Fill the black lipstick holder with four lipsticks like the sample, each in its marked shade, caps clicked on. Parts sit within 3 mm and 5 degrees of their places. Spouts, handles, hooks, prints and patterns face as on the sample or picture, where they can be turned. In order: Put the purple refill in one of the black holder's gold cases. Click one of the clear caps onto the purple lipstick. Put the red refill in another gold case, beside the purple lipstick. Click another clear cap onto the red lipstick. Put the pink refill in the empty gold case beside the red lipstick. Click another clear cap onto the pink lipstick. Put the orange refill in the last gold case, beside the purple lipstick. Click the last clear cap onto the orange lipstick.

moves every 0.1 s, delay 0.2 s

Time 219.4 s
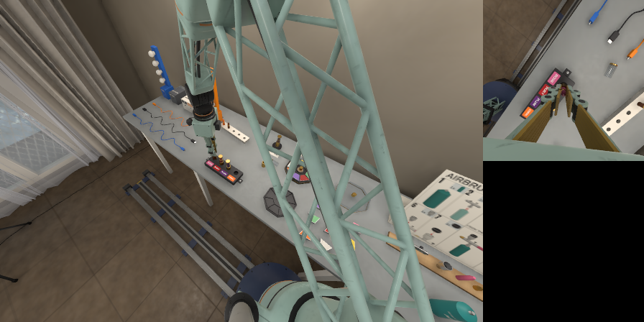C554 R460669387500600500513500599013e494491323

R500501500
R500503501
R500506501500500501500
R500509501
R500511500
R500512500
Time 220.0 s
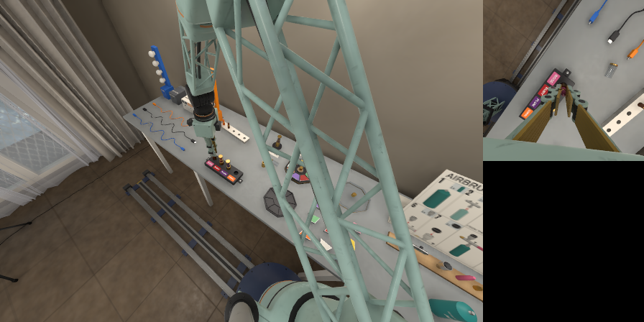C554 R460671387500600500513500599013e494492324

R500511500
hold
R500502500
hold
hold
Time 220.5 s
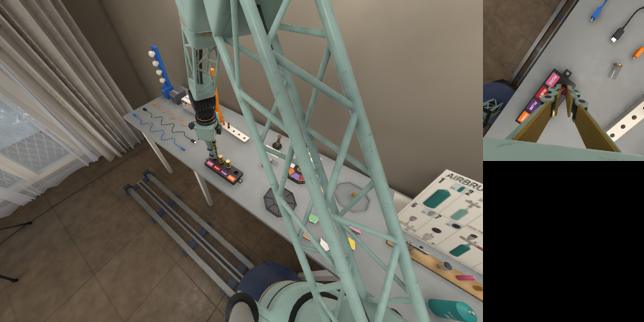C554 R460675387499600500513500599013e493495326

R500502500500500500520
hold
hold
hold
hold
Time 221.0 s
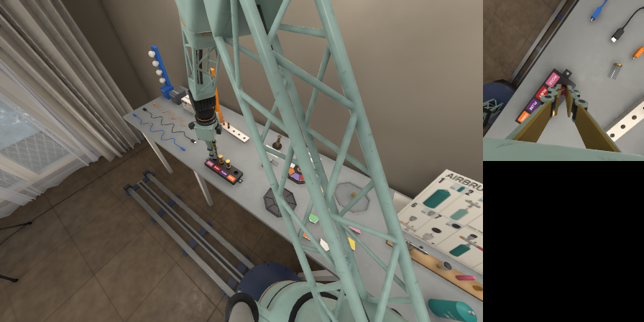C554 R460676387499600500513500599017e493495326

hold
R500494500
R500484500
R499471502500500499500
R498462506500501498500
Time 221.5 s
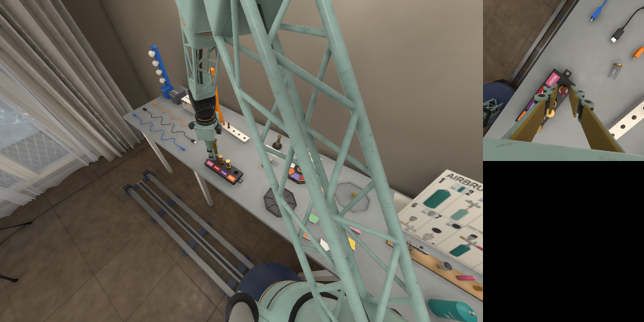C554 R460674387499600500513500599034e493495326

R492466517499503493500
R485482531497505486500
R479499540496506482500
R481507539496506483500
R484508535498506484500
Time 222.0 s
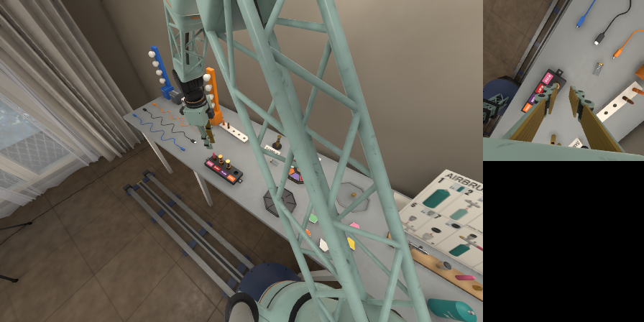C554 R455660396512599497518501598034e491492323

R485509533499505486500
R486509529499504487500
R488508526498504489500
R488508524499504490500
R489509524499503490500
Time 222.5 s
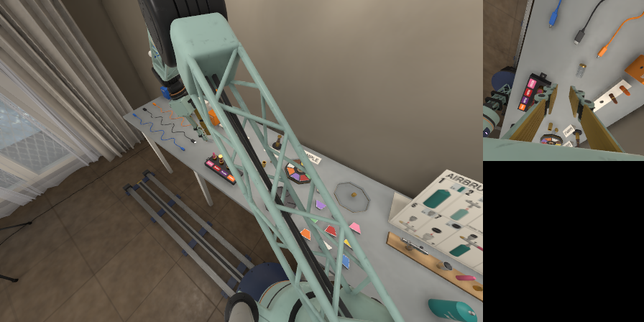C554 R447663414536593488528501596034e474522337

R492511520499502491500
R495516517498502492500
R498517513499502493500
R497519513499502493500
R498518511499502494500
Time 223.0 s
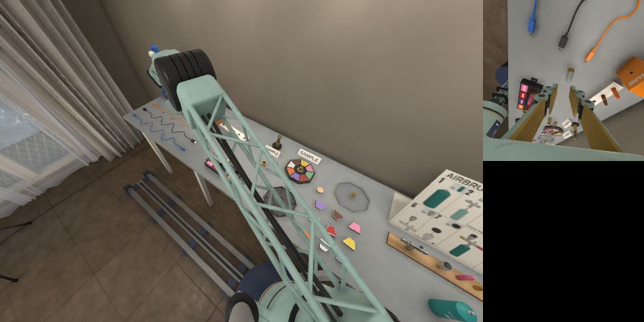C554 R443668424548586482534501594034e465553346

R501521506499501496500
R504518501500500497500
R503511500
hold
hold
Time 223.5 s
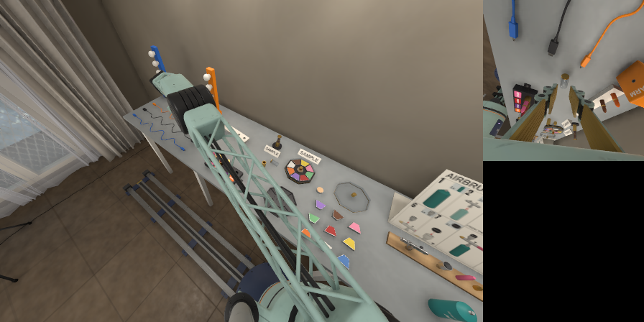C554 R443676428553582479536500593034e462577350

hold
hold
R502507499
R504513498
R506518497
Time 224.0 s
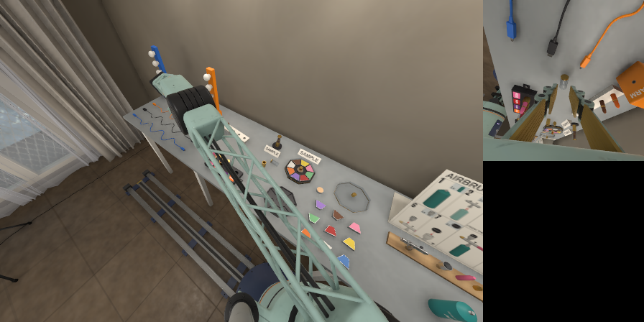C554 R443677428553582480536500593034e461577350

R506517497
R505513498
R503508499
R501503500
hold
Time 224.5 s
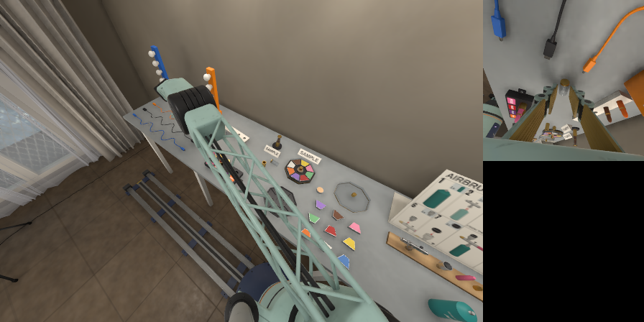C554 R446685427554582480536500593034e462577351

hold
hold
R500500500500500500467
hold
hold
hold
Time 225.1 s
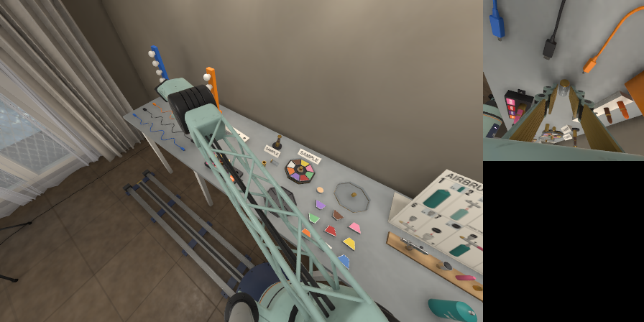C554 R446685427554582480536500593034e462577351

hold
hold
R500497500
R500491500
R501488500500498502500
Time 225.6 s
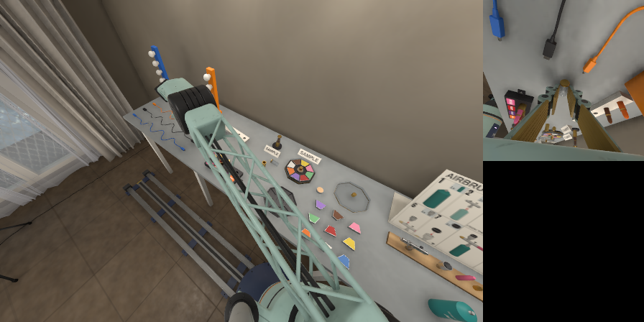C554 R446685427554582480536500593023e462577351

R501492500502494506500
R501496500503490510500
R501498499504488514500
R502498499504486516500
R503498499503484519500
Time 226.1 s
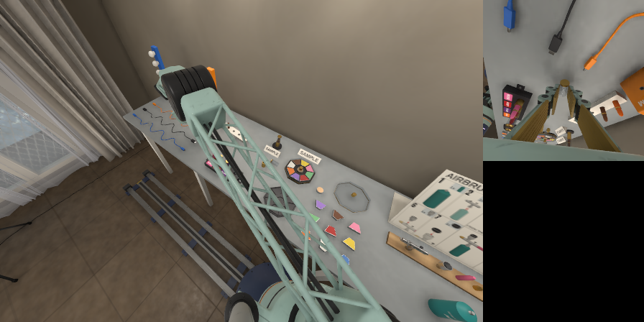C554 R447682426549586487526500597023e464563349

R503498500502480523500
R503498500500479525500
R504498500498480524500
R504500502496482521500
R504500502495483520500
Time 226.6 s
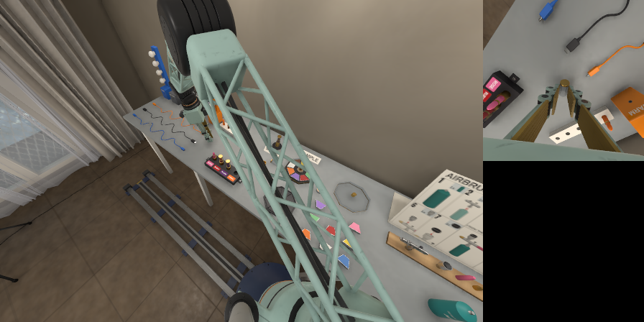C554 R448682426517598502492499600023e477529343

R503499501494483519500
R504498500493483518500
R505495494492482518500
R507491486490482519500
R509485478489481520500
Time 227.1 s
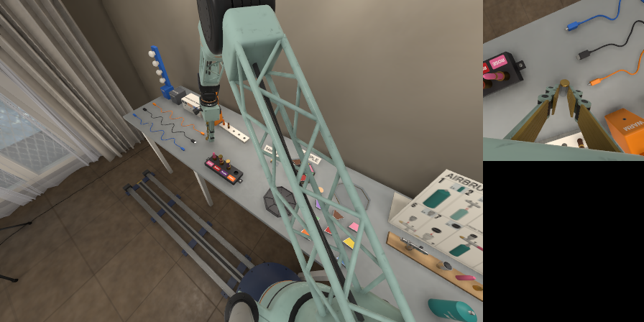C554 R450682426486599494460500592023e495521347

R511480471485478520500
R512477464482476520500
R512475461479475520500
R512475461477475518500
R511476461476475515500
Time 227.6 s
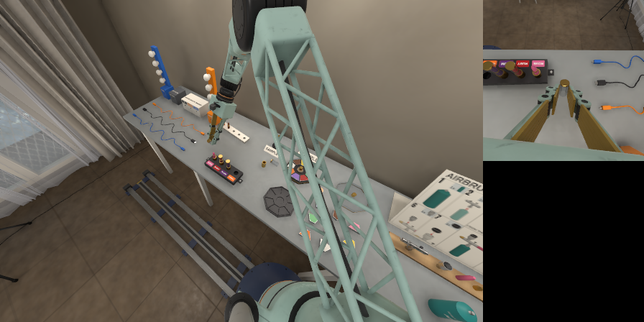C554 R456672411464586464429499570023e510523354

R510478463478478512500
R508484470482484509500
R505492480487489505500
R502503491492494503500
R500509497
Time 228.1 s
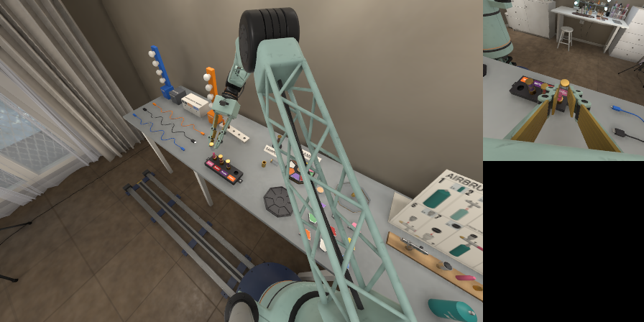C554 R461662393467561428409499541023e513538362

R500507500
R500503499
R500500500
hold
R500501500
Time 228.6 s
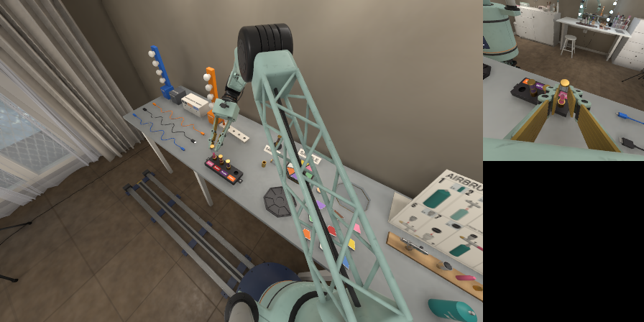C554 R462664391469557424407500538023e512545365

R500505500
R500509500
R500513500
R500515500
R500515500
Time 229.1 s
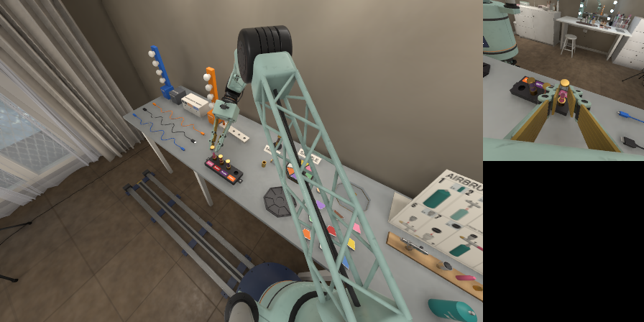C554 R462667392469557424407500538023e512546365

R500514500
R500512500
R500512500
R499513498
R499512497
